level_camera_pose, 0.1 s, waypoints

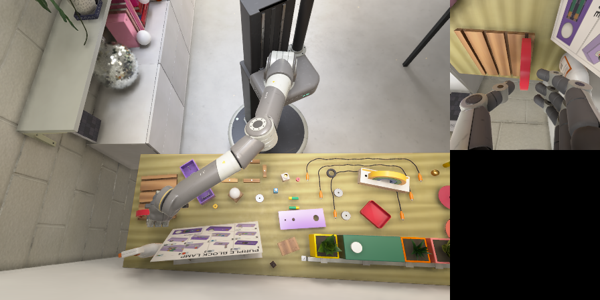R -426 1064 119, -50 86 -2, 4 0 -100, 41, tips 0 -33 176, 30 31 178, 0 31 178, -30 31 178. Base. Camera 1230, -11 93 34, 99 12 0
R394766280450586498504500400041t500500500i500500500m500500500r500500500 B500500500

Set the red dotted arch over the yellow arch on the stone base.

R391771280450586498504500400042t500499500
